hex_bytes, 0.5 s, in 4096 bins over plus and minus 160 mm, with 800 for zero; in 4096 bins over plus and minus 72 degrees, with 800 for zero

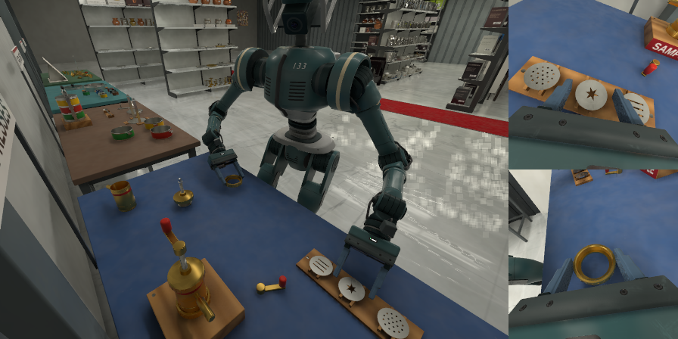R -90 505 756, 47 53 -70, -83 0 -56, 72. L 231 508 317, -54 57 -62, -76 0 65, 72. Base. Camera 545, 0 52 85, 100 1 0

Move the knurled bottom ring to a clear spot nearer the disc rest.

9F9AF0B7D70C8048926AA7DB804847800800800587800800800
